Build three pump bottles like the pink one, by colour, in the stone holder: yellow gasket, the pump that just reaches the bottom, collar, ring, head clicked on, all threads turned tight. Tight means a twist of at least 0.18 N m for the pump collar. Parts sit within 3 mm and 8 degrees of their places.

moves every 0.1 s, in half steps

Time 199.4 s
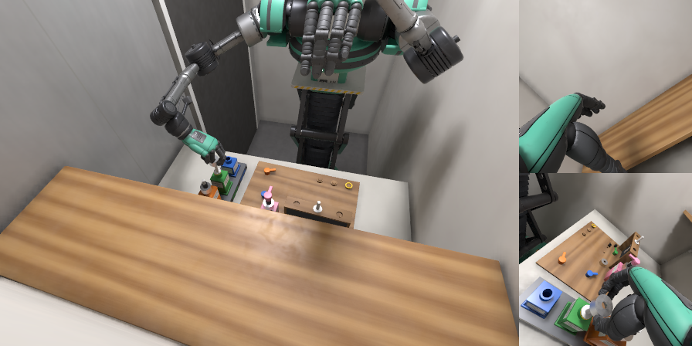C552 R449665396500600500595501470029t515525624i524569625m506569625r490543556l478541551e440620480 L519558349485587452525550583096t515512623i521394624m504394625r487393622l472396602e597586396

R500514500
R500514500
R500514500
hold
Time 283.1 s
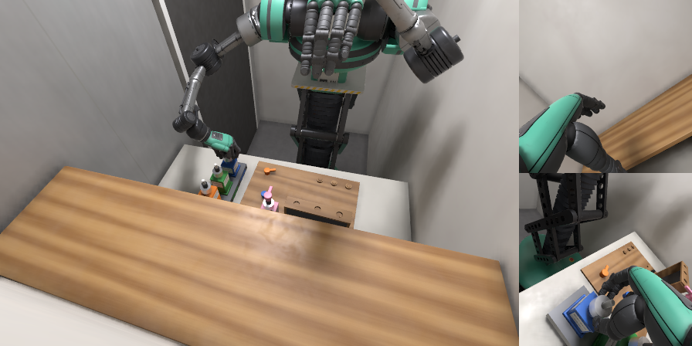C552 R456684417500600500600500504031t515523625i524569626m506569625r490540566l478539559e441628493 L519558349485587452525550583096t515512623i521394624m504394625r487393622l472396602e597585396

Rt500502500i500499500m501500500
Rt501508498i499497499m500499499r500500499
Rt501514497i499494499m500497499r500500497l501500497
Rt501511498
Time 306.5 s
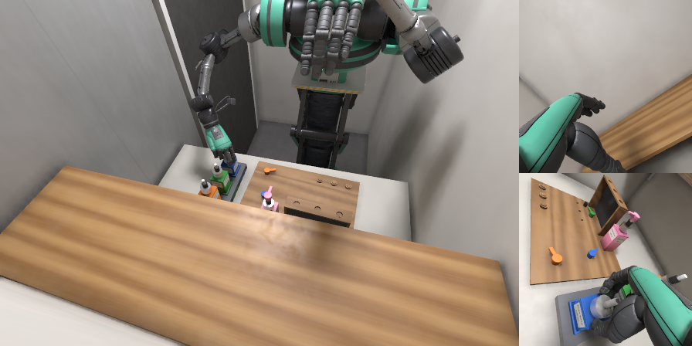C552 R456686417498600501556502417041t515519624i524575626m506575625r490541561l478540555e445630520 L519558349485587452525550583096t515512623i521394624m504394625r487393622l472396602e597585396

R500498497499386496500r500500503l501499504
R500498497500384497500r500500502
R500498497499384498500t500503500i500496500m501496500r500499504l500499503
R502498499499384498500t500505500i500494500m501494500
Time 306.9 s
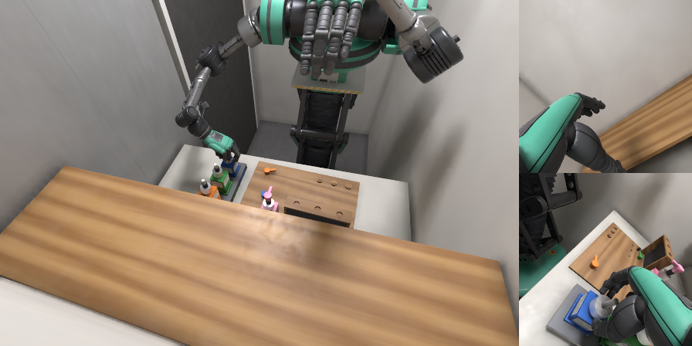C552 R456686417499600500599501484038t515520624i524573626m506573626r490540565l479539559e444634502 L519558349486587452525550583096t515512623i521394624m504394625r487393622l472396602e597585396

R502498499502392499500t500505500i500494500m500494500r500500502l500500501
R502496499503432500500t500501500i500498500m500498500
R500498500503482500500t501506499i500496499m500497499r500500499l501500499
R500500503501542502500t501511497i499494498m500495498r500500497l501500497
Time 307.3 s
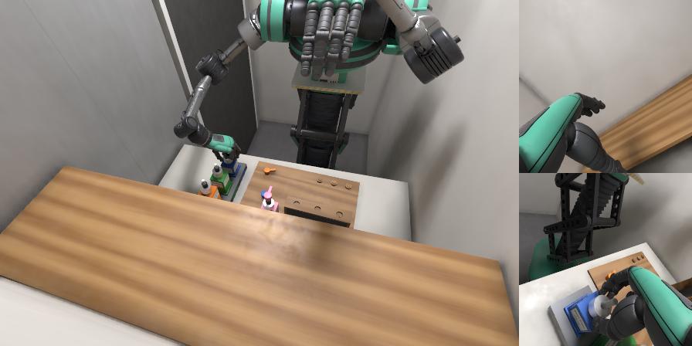C552 R456686417500600501598500519031t515523624i524569626m507569625r490540566l479539559e446636489 L519558349485587452525550583096t515512623i521394624m504394625r487393622l472396602e597585396

R500502503500588500500t501513497i499493498
R500502503500610500500m500495498r500500497
R500502503500614500500t502513497i499493498r500500497l501500497
R501504502500614500500t503513497
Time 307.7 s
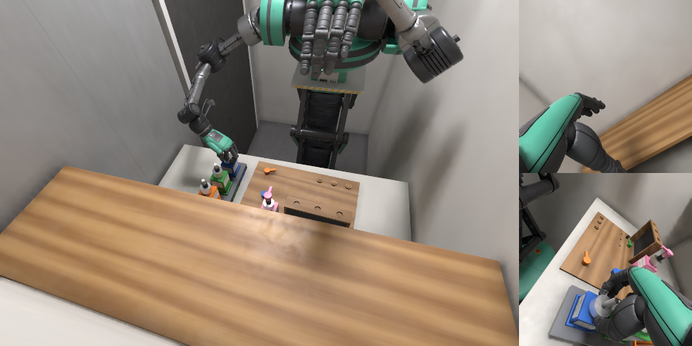C552 R456686417499600501589501455029t513525624i524569625m507568625r490540562l479539556e444633506 L519558349485587452525550583096t515512623i521394624m504394625r487393622l472396602e597585396

R501504502498614501500r500500497e500464593
R503502500498612501500i499493499r500500497l500500498e517490579
R501502502498604501500t503510498i499494499e536526561
R500500500499570498500t501504500i500498500m500498500r500500501l501500500
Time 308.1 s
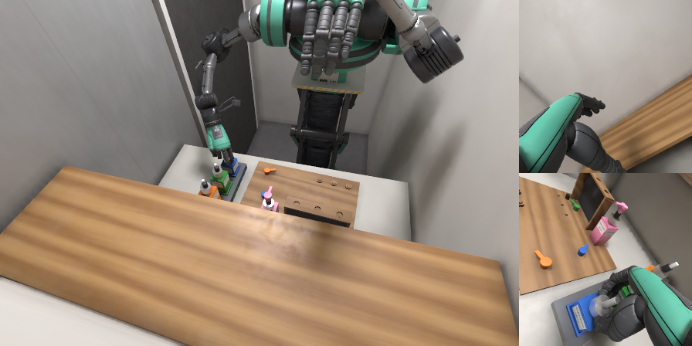C552 R456687417500600500525500403029t513525624i524569625m507568625r490540559l479539553e447631522 L519558349485587452525550583096t515512623i521394624m504394625r487393622l472396602e597585396

R500498500500524500500t500499500i500501500m500501500l500500501
R502498499501464502500t500499500
R500500500501420502500t500499500i500502500m500502500l500500501e472478461
R497498500500396500500t500498500i500503500m500503500
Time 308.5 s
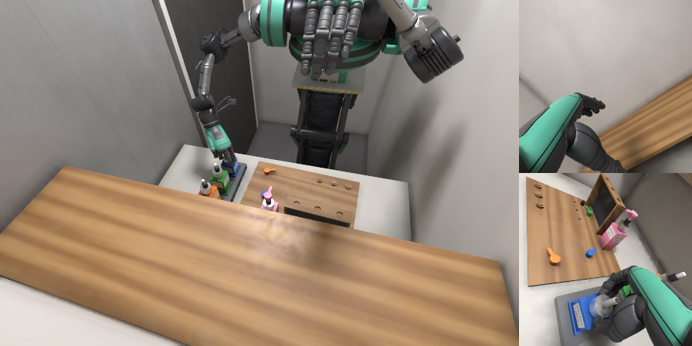C552 R456687417499600501554502416033t513522624i524571625m507570625r491540561l479539555e445630520 L519558349485587452525550583096t515512623i521394624m504394625r487393622l472396602e597585396

R500498500499388498500t500497500i500503500m500504500
R502496499499386498500
R503498498500386497500t502502500i500498500m500499500r499500505l500500505
R502498499500386497500t502502500i500499500m500499500
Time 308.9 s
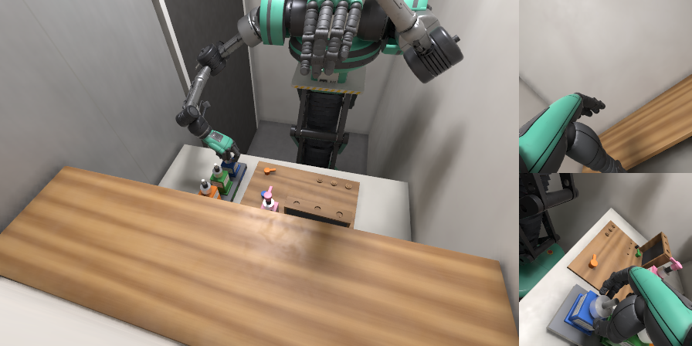C552 R456686417499600500595501470037t513520624i524573625m507573625r490540562l479539556e444634503 L519558349485587452525550583096t515512623i521394624m504394625r487393622l472396602e597585396

R502498499502388499500t502507500i500497500m500497500r500501503l500500503
R500498500500424500500t501503500i500497500m500497500r500501501l500500501
R500498500501472502500i500498500m500499500
R501500502501532502500t500507498i499496499m500497499r500500499l500501498
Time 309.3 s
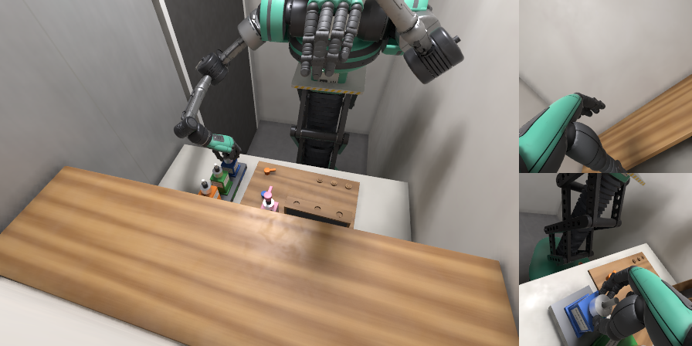C552 R456686417500600500597500522032t515524624i524571625m507570625r490540565l479539559e446636489 L519558349485587452525550583096t515512623i521394624m504394625r487393622l472396602e597585396

R501502502501580502500t500513497i499494499m499495499r500500497l501500497
R500504503500608500500t501513497m499495498l501501497
R498504501500614500500t502513497i499493498m500493498r500500497l501501497
R498504501500614500500r500500497
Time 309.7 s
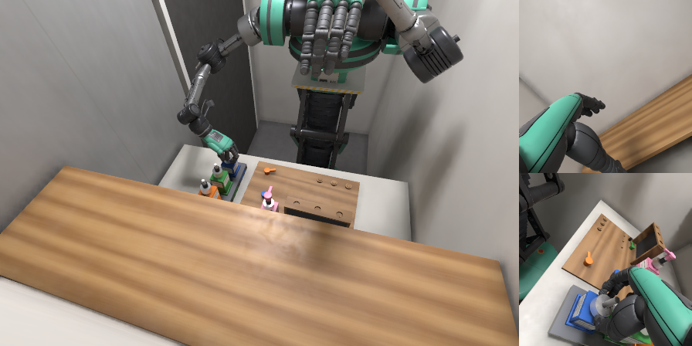C552 R456687417499600501586501450029t514525624i524569625m506569624r490540562l479540556e444633506 L519558349485587452525550583096t515512623i521394624m504394625r487393622l472396602e597586396

R500502500500614500500m500494499l500500498e498464594
R503502500498612501500i499494499r500500497l500500498e511480581
R503502500498610501500t502512497m500495499e533518567
R500500500498578501500t501506499i500498500m500498500r500500499
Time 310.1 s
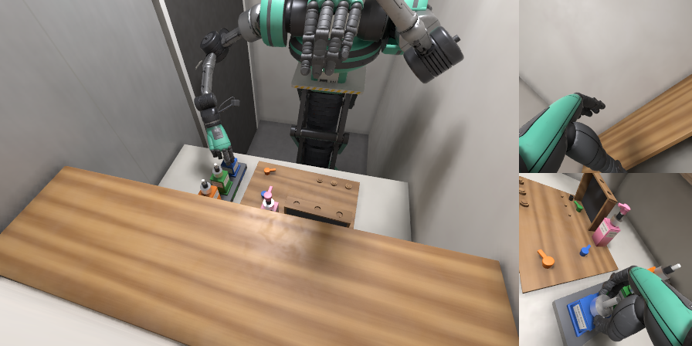C552 R457687417500600501527501404029t514525624i523569625m506569625r490540559l479540553e446630522 L519558349485587452525550583096t515512623i521394624m504394625r487393622l472396602e597585396

R500498500t501500500i500501500m501500500r500500502l500500501
R500498500500476500500t500499500m500501500r500500502
R500498500500428500500t501498500i500502500m500502500e475480464
R499498498500398500500t500498500i500502500m500502500
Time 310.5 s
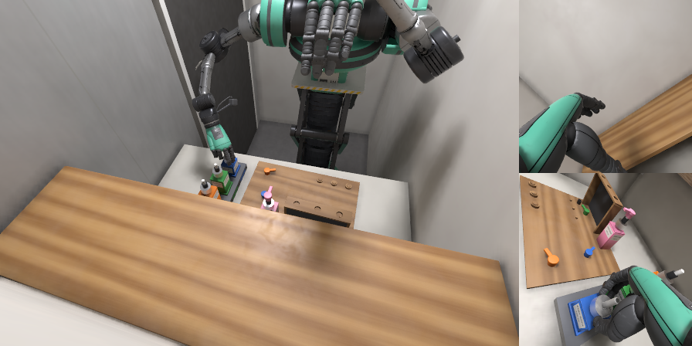C552 R456687417499600501542501409033t514523624i524571625m507570625r490540561l478540554e445629521 L519558349485587452525550583096t515512623i521394624m504394625r487393622l472396602e597585396

R499498498499388498500t500497500i500503500m500503500
R499496498499386498500t500498500i500501500
R502498499499386498500t501500500m499500500r500500504l501499504
R502498499500386500500t501504500i500496500m500496500r500500505l500499505
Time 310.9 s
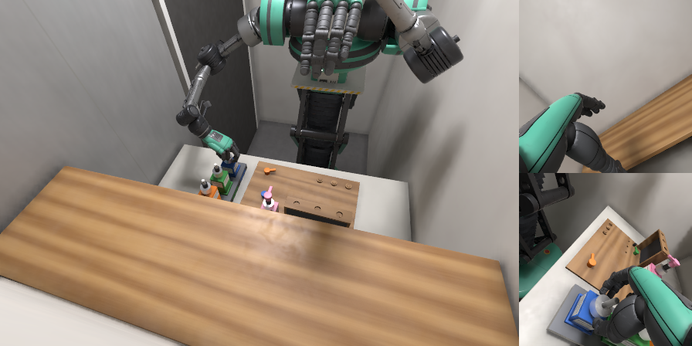C552 R456687417499600500594501467037t514521624i524573625m506573625r490540562l479540555e444633504 L519558349485587452525550583096t515512623i521394624m504394625r487393622l472396602e597586396

R502498499502386499500
R502498499503416500500t501500500i500501500m500501500l500500502
Rt500505500i500499500m500499500l501500500
R501502502501520502500t500510498i499496499m500496499r500500497l501500497
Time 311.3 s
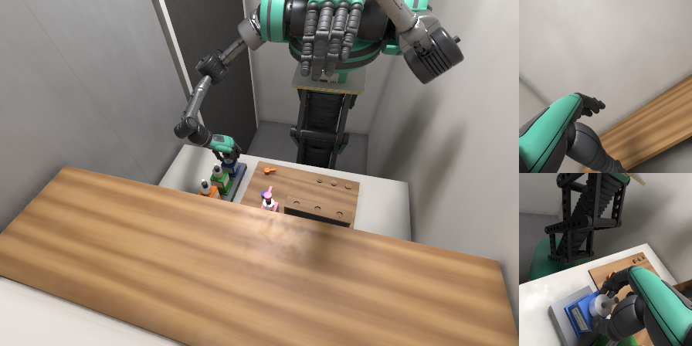C552 R456686417499600500598500522032t515524624i524571625m506571625r490540566l479539559e446636489 L519558349485587452525550583096t515512623i521394624m504394625r487393622l472396602e597586396

R500502503500572500500t501514497i499493499m500493498
R500504503500604500500
R498504501500614500500t502513497i499494499m499493498r500500497l501500498
R500504500500614500500t504513497l501501498
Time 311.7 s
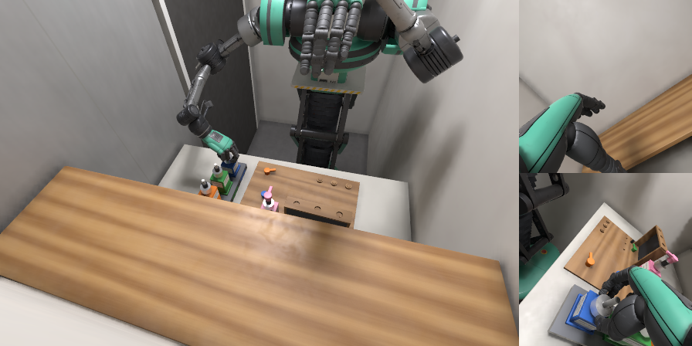C552 R456687417499600501592501462029t512526624i524569625m506570625r490540562l479539556e444633505 L519558349485587452525550583096t515512623i521394624m504394625r487393622l472396602e597586396

R500502500498614501500t506513497i499494499r500500497l500501498e497462596
R503502500498612501500t508513497r500500497l500500498e505468583
R506502501500610500500i499492498m500497499l500500498e527510569
R506502501497588500500t509510498r500501497l500501498
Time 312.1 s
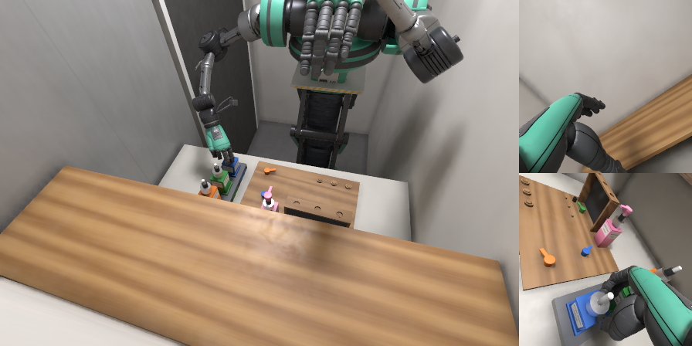C552 R456687417499600501530501405021t510530622i524569625m506564623r491540559l479540553e445629521 L519558349485587452525550583096t515512623i521394624m504394625r487393622l472396602e597585396

R504502502497548500500t510507499l500501498
Rt511505500i499495499
Rt511503500i499496499m500501500r499501499l500501499
Rt510502501i499497500m500502501
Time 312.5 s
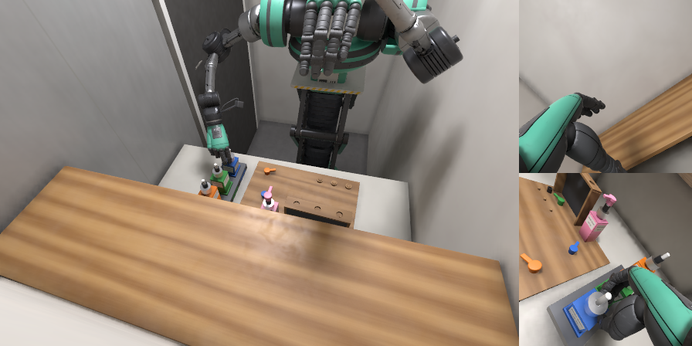C552 R455687417499600500519500402022t510530623i523568625m506565623r490542557l478541551e448631524 L519558349486587452525550583096t515512623i521394624m504394625r487393622l472396602e597586396

R507504503t508500501i499499500m500503501r499502500
R504506502t507499501r500501501l500500501
R502508503t507498501i500500499m501503501r500500502l500499502
R500508503t506499501r500499503l501499503
Rt501501500i500499500m500501500r500500501l500500501
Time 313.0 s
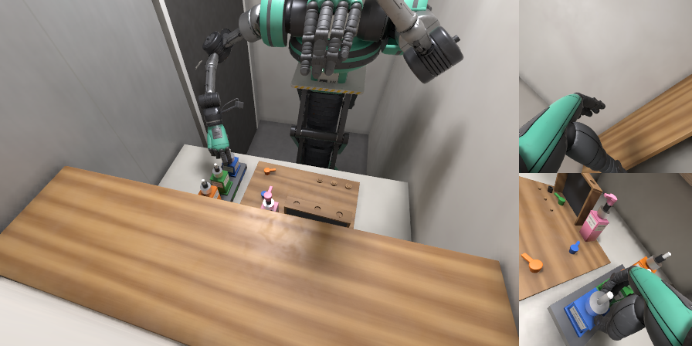C552 R455687417500600500519500402028t514526624i523569625m506568625r490542559l478541553e448632524 L519558349485587452525550583096t515512623i521394624m504394625r487393622l472396602e597586396

Rt497502499m499498499r500501498l500501499
R500502500t496501499i500500501m499499499r500500498
Rt498500499i500501500m500501500r500500498
Rt499499500i500502500m500503500l500500499
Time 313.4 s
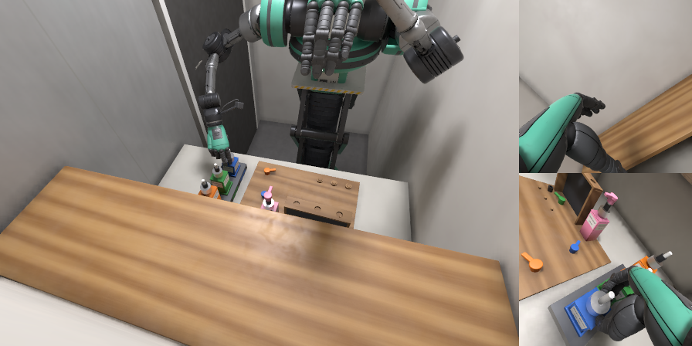C552 R456688417500600500519500402028t511526624i523570625m506567624r490542557l478542552e448632524 L519558349485587452525550583096t515512623i521394624m504394625r487393622l472396602e597586396

Rt500498500i500503500m500504500
Rt501492501i500507500m500508501r500499502l500500501
Rt503492501i500505500r500497504l501498505
Rr500499506l501499503
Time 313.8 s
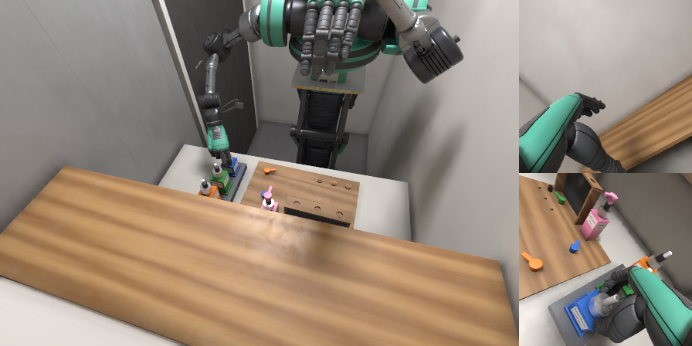C552 R455688417500600500519500402041t512520624i523576625m506575625r490541559l478541553e448632524 L519558349485587452525550583096t515512623i521394624m504394625r487393622l472396602e597586396

Rl501497504
Rt501499500r500500503l501498503
Rt501499500r500500502
R503496500r500500502
